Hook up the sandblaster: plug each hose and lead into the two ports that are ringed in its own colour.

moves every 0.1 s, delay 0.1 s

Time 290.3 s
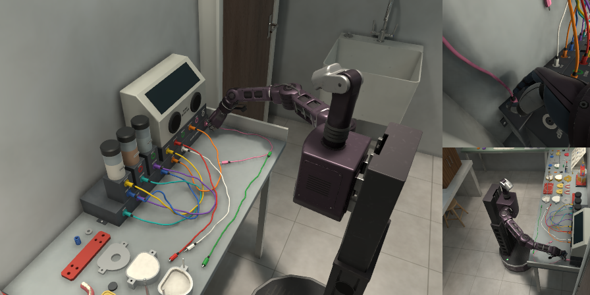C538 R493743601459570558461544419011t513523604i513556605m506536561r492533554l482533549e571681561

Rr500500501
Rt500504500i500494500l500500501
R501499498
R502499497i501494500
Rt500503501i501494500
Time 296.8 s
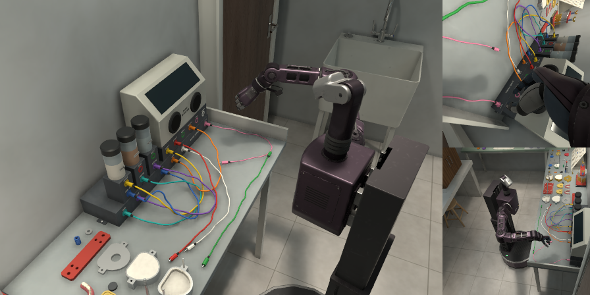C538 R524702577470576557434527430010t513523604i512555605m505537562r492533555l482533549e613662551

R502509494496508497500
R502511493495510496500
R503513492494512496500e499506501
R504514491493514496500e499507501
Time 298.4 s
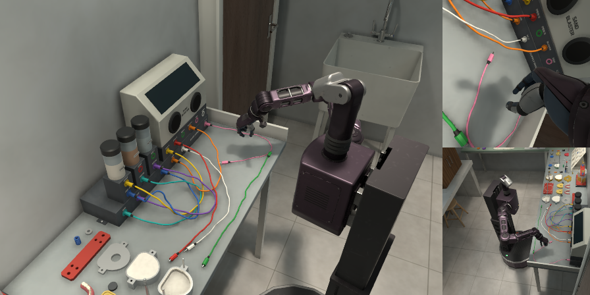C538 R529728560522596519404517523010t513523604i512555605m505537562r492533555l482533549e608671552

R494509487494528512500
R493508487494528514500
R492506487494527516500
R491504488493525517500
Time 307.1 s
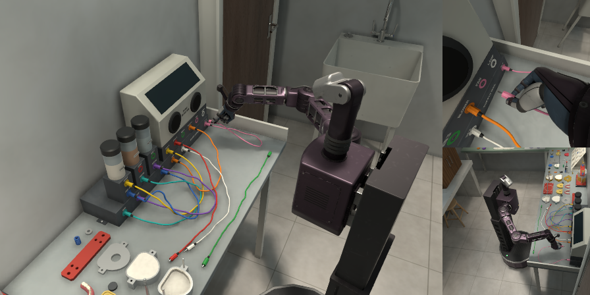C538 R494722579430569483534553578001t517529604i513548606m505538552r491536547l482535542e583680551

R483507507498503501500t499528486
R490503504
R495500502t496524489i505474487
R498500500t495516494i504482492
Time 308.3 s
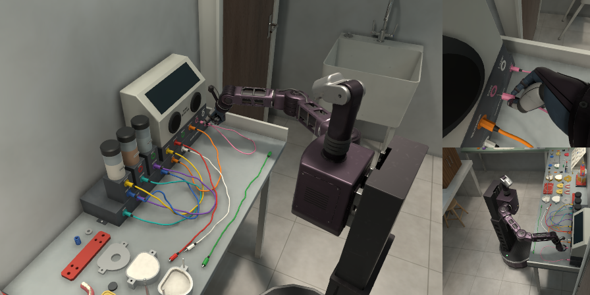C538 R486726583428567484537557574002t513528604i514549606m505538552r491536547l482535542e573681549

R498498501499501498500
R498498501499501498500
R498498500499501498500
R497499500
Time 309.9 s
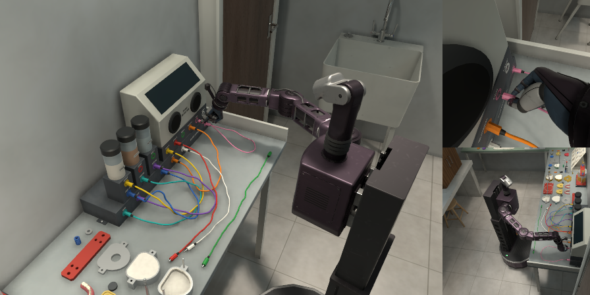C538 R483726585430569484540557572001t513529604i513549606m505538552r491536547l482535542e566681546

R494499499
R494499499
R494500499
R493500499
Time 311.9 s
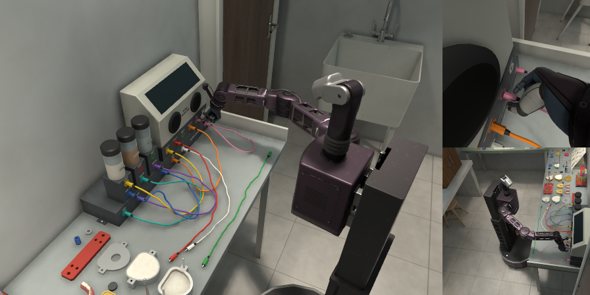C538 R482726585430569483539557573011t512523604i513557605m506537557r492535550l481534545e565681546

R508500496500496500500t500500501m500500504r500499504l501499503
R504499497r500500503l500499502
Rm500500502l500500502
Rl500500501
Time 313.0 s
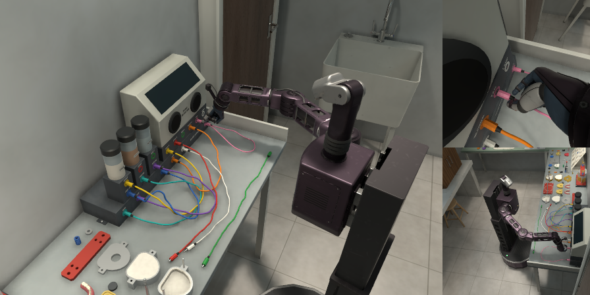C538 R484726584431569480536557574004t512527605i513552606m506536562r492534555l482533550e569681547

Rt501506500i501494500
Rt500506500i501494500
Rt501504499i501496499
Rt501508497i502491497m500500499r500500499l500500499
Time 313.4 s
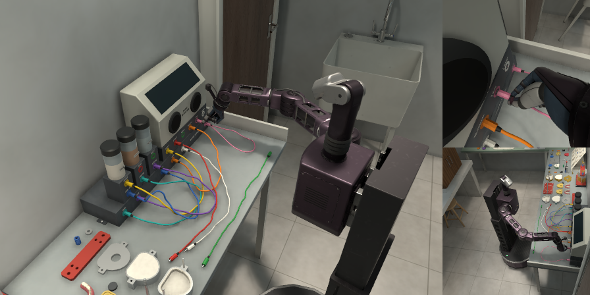C538 R485726584431569480536557574000t512531606i513548607m506536562r492534555l482533550e569681547

Rt501512495i502487494m500500497r500500497l501500498
Rt501518494i502484494
Rm500500497l501500498
Rm500500497r500500498l501500498
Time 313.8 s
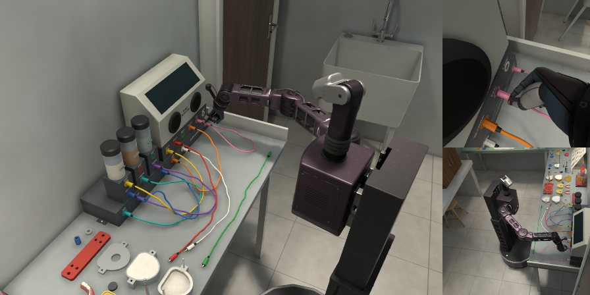C538 R485726584431569480536557574000t512532605i513546606m506536560r492534553l483533548e569681547

Rr500500498
Rm500500497r500500498l500500498
hold
Rm500500497r500500498l500500498
R499499499
R498499500
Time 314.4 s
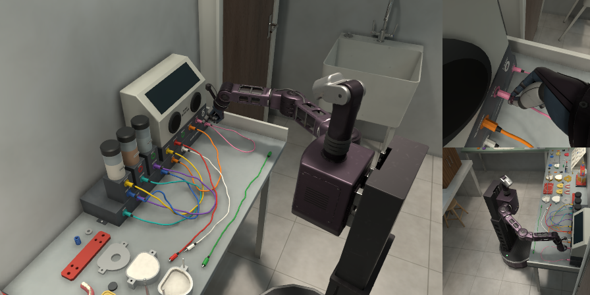C538 R485726584431569480536557574000t512532605i513547606m506536555r492533550l482533545e569681547

R496499500m500501499r500501499l500501499
R494499500
R491499499
R489500498
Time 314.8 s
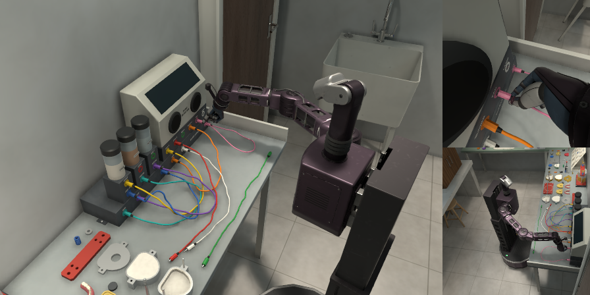C538 R484726584431570480536557574000t511533605i513547606m506537554r492534549l482534544e568681547

R489500499m500501499r499501499l500501499
hold
R490500499
hold
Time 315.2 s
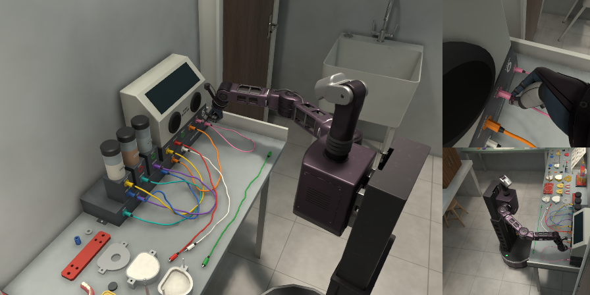C538 R483725584431570480536557574000t511533605i513548607m506538553r491535548l482535543e566681546

Rr500501499
hold
R494500498t503513495i503484494m500499501r500501500
R497499499t502504498i501493497m500499504r500500501l500500501
R503495500t502494499i500503498m500498507r500499505l501499504
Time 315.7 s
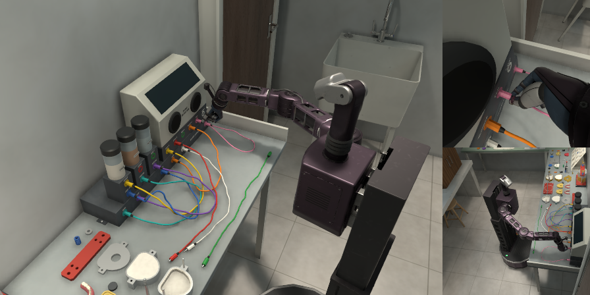C538 R483725584431570480536557574000t511534605i513548607m506538553r491536547l482535543e566681546

R509489501t502490500i500506499m500499505r500498507l501498507
R518483498501498500500t501490500i499507499
R526480490503495499500t500494500i499506500m500500502r500499504
R531479481505491498500t500498500i500502500r500500502e539488512
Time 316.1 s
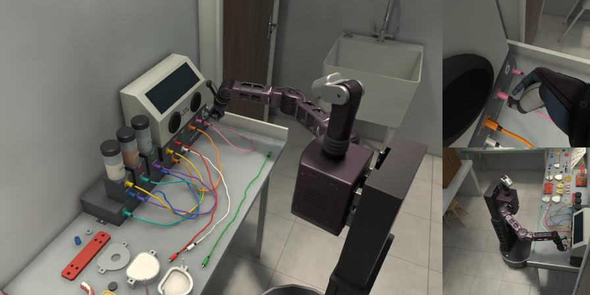C538 R486721584431570479535557575007t513525604i513553605m506536559r491534554l482533549e571679548

R533481472506488498500
R533484466507486498500m500500502
R532485464508485498500e541487505
R532485463508484497500e538484501
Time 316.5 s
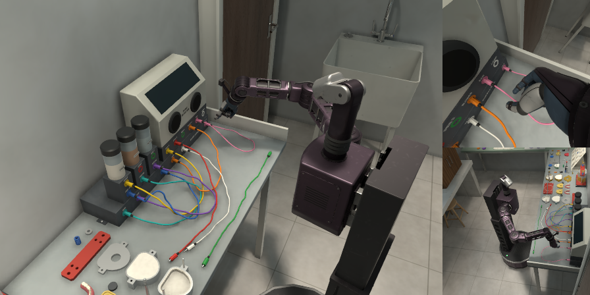C538 R500714574436573476524549584010t513523604i513555605m506536561r492534555l482533550e590675553

R532486462508484498500
R532487462508484499500
R532486463508484499500
R530486465507485499500
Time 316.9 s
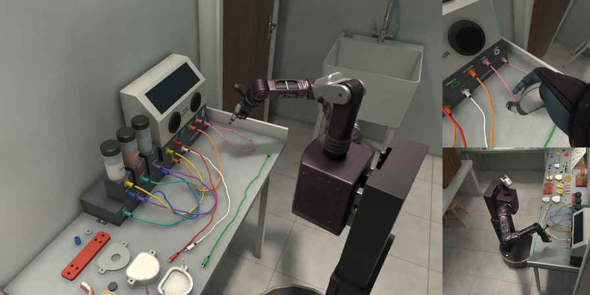C538 R514708558444578472505537593010t513523604i513555605m506536562r492534555l482533550e605671553

R526488468506487500500
R522490474505489500500
R517492480504491500500
R510495486503494500500
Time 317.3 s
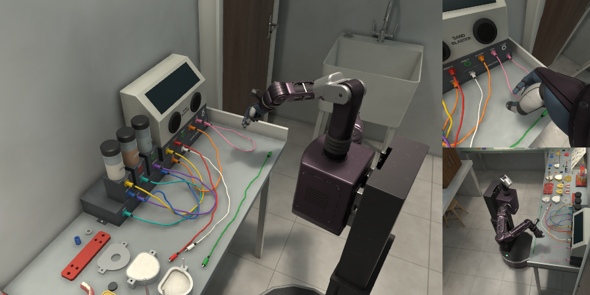C538 R526703545450581470487527595010t513523604i513555605m506536562r492534555l482533550e617670550

R504498493
hold
hold
hold
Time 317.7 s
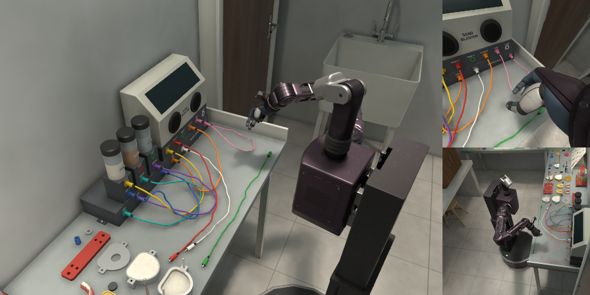C538 R529702542451582470482524595010t513523604i513555605m506536562r492534555l482533550e620670550

hold
R498500494500499500500
R495501489
R492502483501498501500
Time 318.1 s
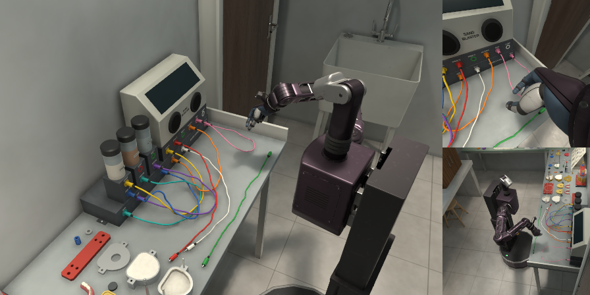C538 R528702540451582469481525595010t513523604i513555605m506536562r492534555l482533550e618670550

R490503477502497501500e485496503
R487504469502495501500e478493504
R485505466502495501500e475490505
R490503477501497501500e482492502
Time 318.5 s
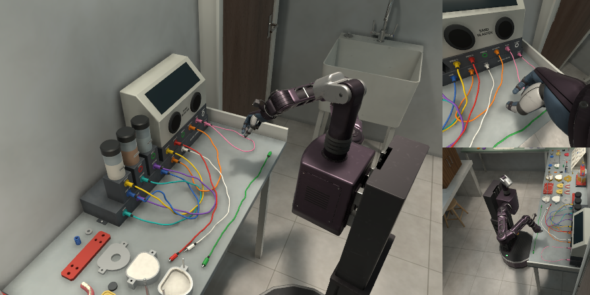C538 R524703530452582469476522594010t513523604i513555605m506536562r492534555l482533550e612668551

hold
hold
hold
hold
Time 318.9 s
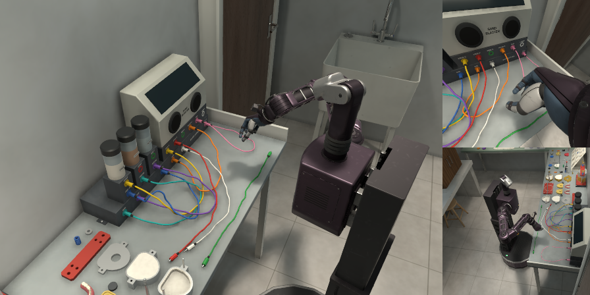C538 R522704526452582468474521594010t513523604i513555605m506536562r492534555l482533550e608666552

R499497498e501498500
R499493498e500494500
R500488499e501489500
R500484499e502484500
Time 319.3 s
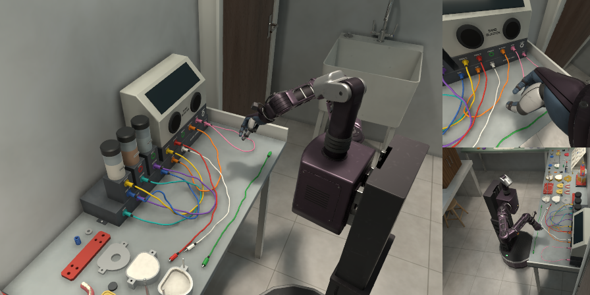C538 R522702526452582468474522594010t513523604i513555605m506536562r492534555l482533550e607665552

R500480499e502480500
R500475499e501478500
R499471499e501475500
R499474499e501476500
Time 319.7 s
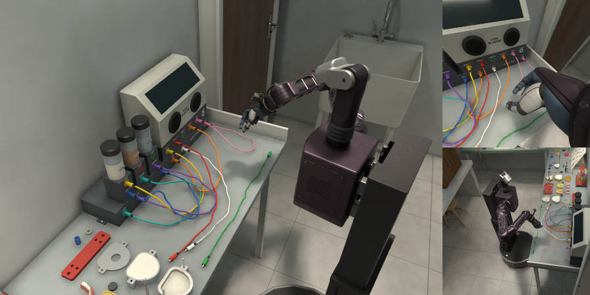C538 R522692526452582468474522594010t513523604i513555605m506536562r492534555l482533550e608657552

R500477499e501477500
R500477499e502478500
R500477499e501477500
R500478498e501478500
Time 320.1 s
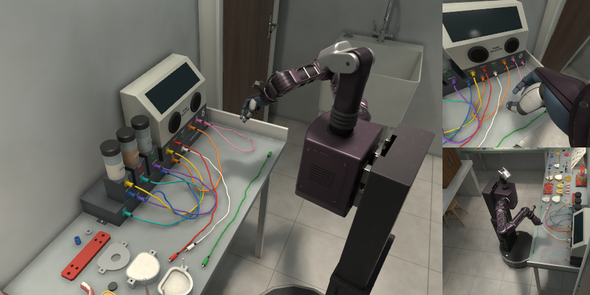C538 R522681526452582468474522594010t513523604i513555605m506536562r492534555l482533550e608646552

R500478498e501478500
R499477499e501477500
R499477499e501478500
R500478499e501478500
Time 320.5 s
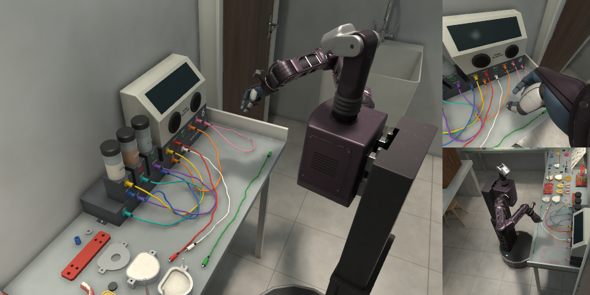C538 R522672526452582468474521594010t513523604i513555605m506536562r492534555l482533550e607636552

R500477499e502477500
R500477499e501477500
R499476498e501477500
R499478498e501480500
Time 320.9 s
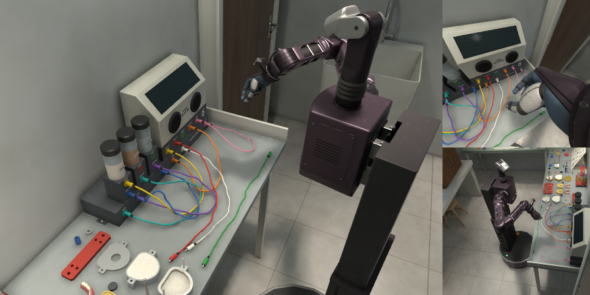C538 R522662526452582468474521594010t513523604i513555605m506536562r492534555l482533550e608626552

R500482499e502483500
R500481499e502481500
R500478499e501478500
R500477498e501477500
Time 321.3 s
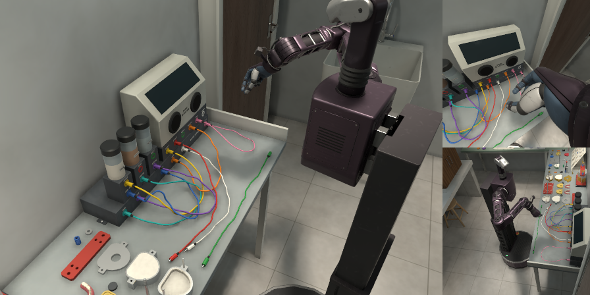C538 R522653526452582468474522594010t513523604i513555605m506536562r492534555l482533550e608618552

R499479498e501478500
R499484499e501481500
R500488499e502486500
R500493499e503491500
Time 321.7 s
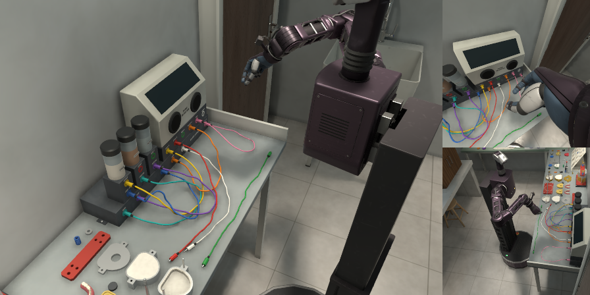C538 R522645526452582468474522594010t513523604i513555605m506536562r492534555l482533550e607607552

Re500498499
hold
hold
hold
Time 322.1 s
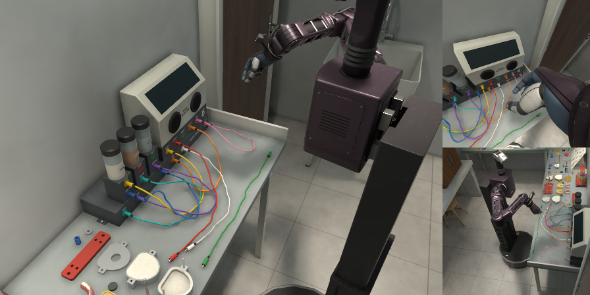C538 R522644526452582468474522594010t513523604i513555605m506536562r492534555l482533550e607606552

B500500503
B501499512
B501498525
B502496540
B502495552
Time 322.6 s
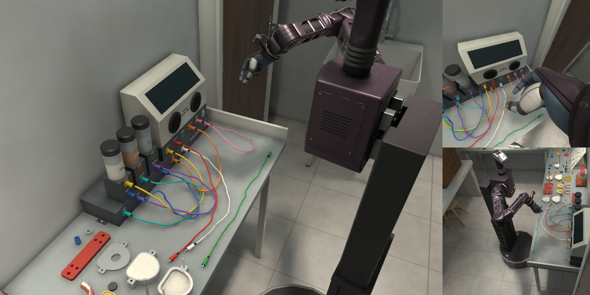C538 R519644524453582466471521593010t513523604i513555605m506536562r492534555l482533550e603606553

B503495560
B503494567
B504494572
B504494572
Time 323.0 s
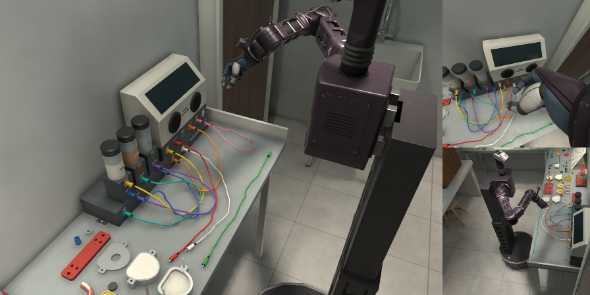C538 R504644513460582458454521586010t513523604i513555605m506536562r492534555l482533550e581606557

B503494570
B503494565
B503495557
B502496548
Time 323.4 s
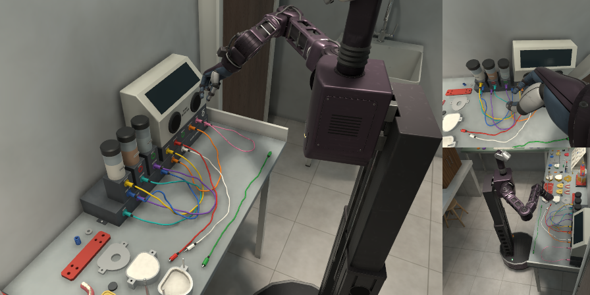C538 R489644496470582451437522575010t513523604i513555605m506536562r492534555l482533550e555606556

B501497535
B501498522
hold
hold
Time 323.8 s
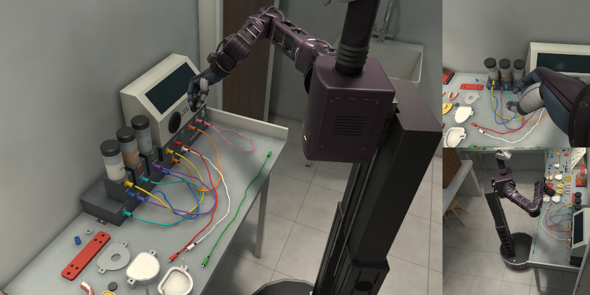C538 R482644486476582448429522567010t513523604i513555605m506536562r492534555l482533550e541606553

B500500500
R500500498
R497501497500500501500
R492503494500499502500
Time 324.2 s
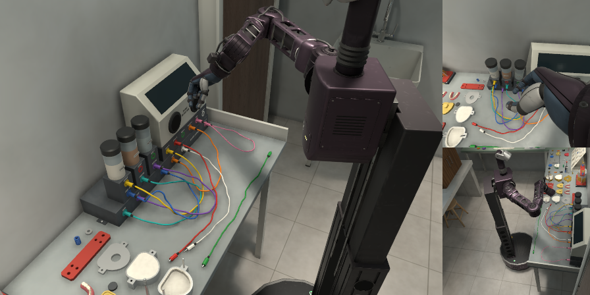C538 R482644486476582448429521567010t513523604i513555605m506536562r492534555l482533550e541606553

R487505491500498503500e491508497
R482507488500498504500e486512494
R478510485500498505500e482517492
R475513481499497506500
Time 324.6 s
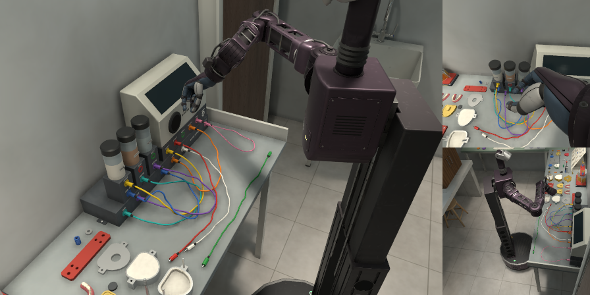C538 R477646483473580447426519565010t513523604i513555605m506536562r492534555l482533550e536609551

R473517477498497507500e480526487
R472522473497497508500e479535483
R472526469496497509500e480541479
R474530467496498509500e484547477
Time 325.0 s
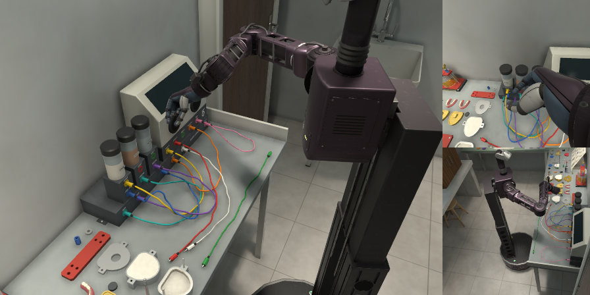C538 R465653474469576444422513561010t513523604i513555605m506536562r492534555l482533550e527620544

R478534466495499508500e489551473
R482538466494500508500e496556470
R487543467494502508500e503560467
R493547469495504506500e511561464
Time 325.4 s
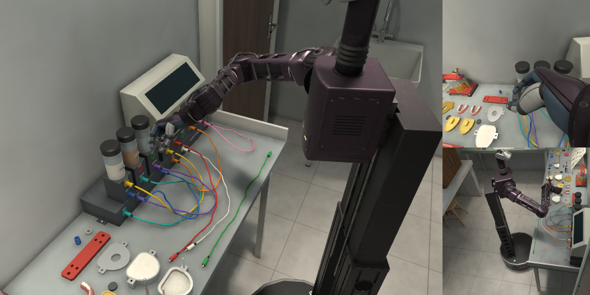C538 R454668459462568437419508558010t513523604i513555605m506536562r492534555l482533550e521641533

R500550472496505505500e520559462
R506553476497506504500e528556461
R512556480500507502500e535552460
R518558486503508500500e541547460
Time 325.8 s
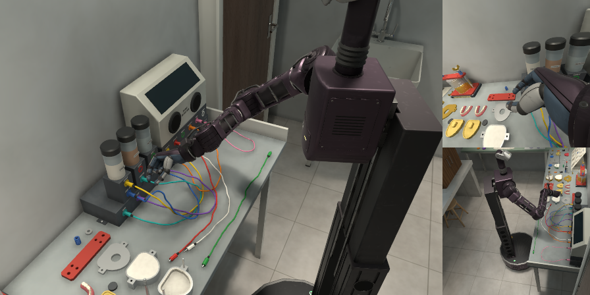C538 R452689448453561436423506563010t513523604i513555605m506536562r492534555l482533550e529666517

R524559490505508499500e545539462
R529558493506507498500e545531464
R533555494507506496500e545525466
R536550495508505495500e542518469
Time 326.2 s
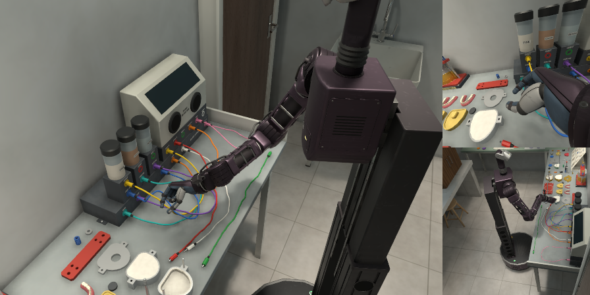C538 R462714444448566446430503571010t513523604i513555605m506536562r492534555l482533550e547683500

R537545495508503494500e539513473
R534537496507502494500e534508477
R531531496506502495500e528505480
R525523496505501496500e521503485
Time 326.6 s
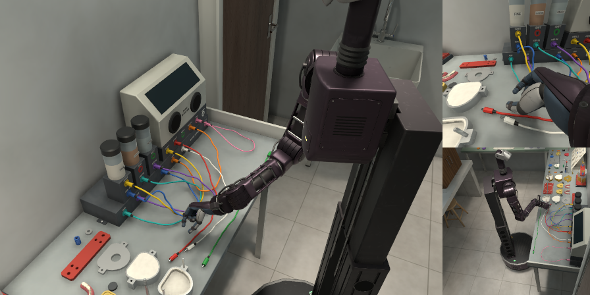C538 R477734443451575456434501575010t513523604i513555605m506536562r492534555l482533550e564689489

R518516497503501497500e515501490
R510509499502501498500e508500494
R503503499e503500498
hold
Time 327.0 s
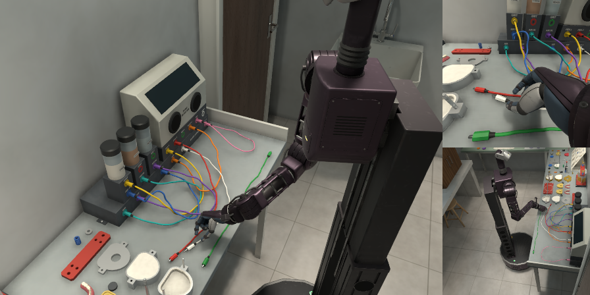C538 R486742442454580461435500576010t513523604i513555605m506536562r492534555l482533550e571690484

hold
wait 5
R499501500
R499501500500499500500
R499500499
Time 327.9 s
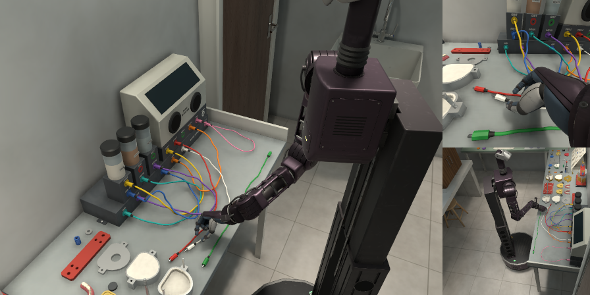C538 R485742442454580461435500576010t513523604i513555605m506536562r492534555l482533550e570690484

hold
hold
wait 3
R500504500
R499507501
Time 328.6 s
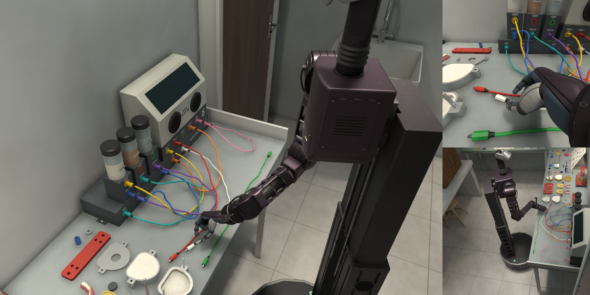C538 R485742442455580460434500575010t513523604i513555605m506536562r492534555l482533550e570690484

R498510502
R498512502499499500500
R499512501
R499511501
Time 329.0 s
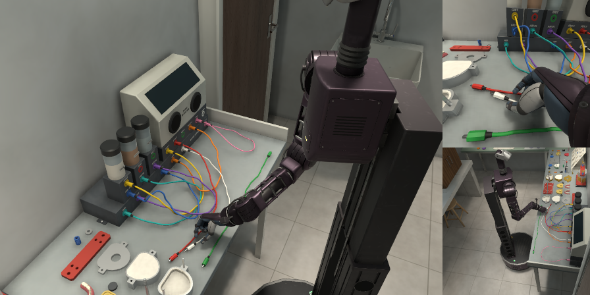C538 R485746442455579459434500575010t513523604i513555605m506536562r492534555l482533550e569690484

R499508500
R499506499
R496503496
R493501494
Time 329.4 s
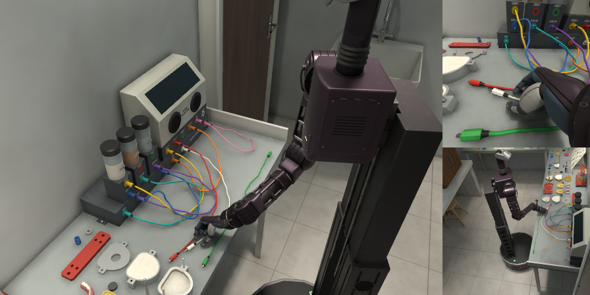C538 R484750443455579459433501575010t513523604i513555605m506536562r492534555l482533550e568690483

R491500493
R491500493
R492500493
R494501494
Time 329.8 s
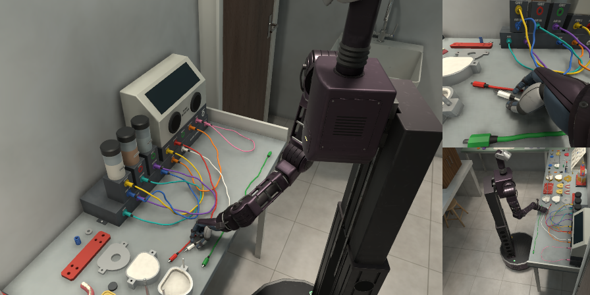C538 R481750440455579459434501575010t513524604i513555605m506536562r492534555l482533550e565690480

R497502496
R499503498
hold
R499503499500500500500i499500500
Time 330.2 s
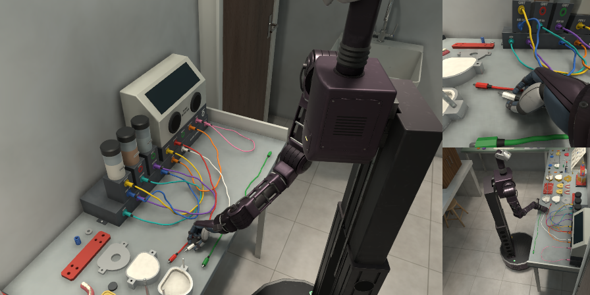C538 R479750439455579459434500575009t513524604i513555605m506536562r492534555l482533550e563689478

hold
Rt498499500i499500500
Rt499504500i500496500
hold
Rt499505500i500496500
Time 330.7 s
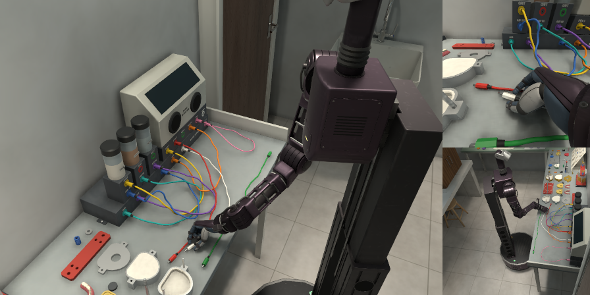C538 R479750439454579459433500575008t514524605i513554605m506536562r492534555l482533550e563689478

Rt499505500i501495500
Rt499505500i501495500
Rt499501500i500497500
Rt500511496i502489496m500500499r500500499l500500499
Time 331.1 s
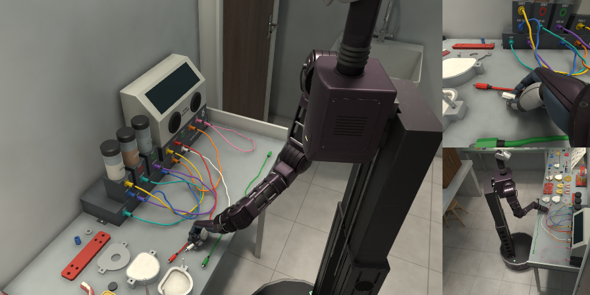C538 R479750439454579459434500575003t514528605i514551606m506536562r492534555l482533550e563689478

Rt501521491i503478490m500500498r500500497l500500498
Rt502529486i505472485m500500497
R500502499l501500498
Rt502528486i503473485m500500497r500500498l501500498
